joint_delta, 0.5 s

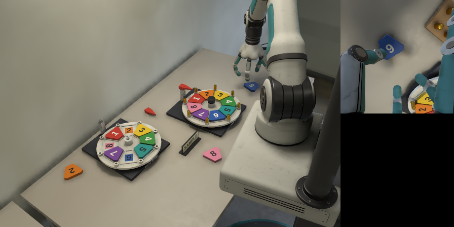R joints 66 40 97 1 43 -127, 292 -510 95, 0 1 -100, 48 87 1, 73, tips 0 -45 147, 113 -37 129, 26 36 147, -26 36 147, -112 -36 130. Torso joints 708. Base. Camera -21 733 912, 40 -66 -63, -89 -46 -7

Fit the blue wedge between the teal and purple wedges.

R519560450494485508501t500500500i500499500m500500500r500500500l499500499 B500500500
